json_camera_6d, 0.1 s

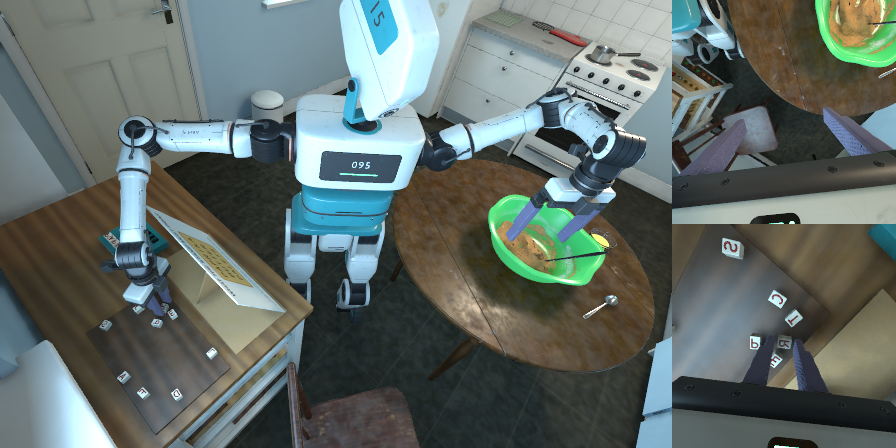R -511 240 990, -12 64 76, 20 -73 65, 32. L 492 27 817, -12 64 75, 99 2 14, 128. Base. Camera 1003, 12 -64 -75
{"right": {"position": [-0.511, 0.240, 0.990], "rotation": [-0.972, -0.231, 0.044, 0.203, -0.729, 0.654], "gripper": 0.032}, "left": {"position": [0.492, 0.027, 0.817], "rotation": [-0.072, -0.764, 0.641, 0.990, 0.025, 0.141], "gripper": 0.128}, "base": [0.000, 0.000, 0.000]}

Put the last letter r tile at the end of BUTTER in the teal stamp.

{"right": {"position": [-0.511, 0.242, 0.992], "rotation": [-0.972, -0.231, 0.044, 0.203, -0.727, 0.656], "gripper": 0.010}, "left": {"position": [0.492, 0.027, 0.817], "rotation": [-0.072, -0.764, 0.641, 0.990, 0.025, 0.141], "gripper": 0.128}, "base": [0.000, 0.000, 0.000]}
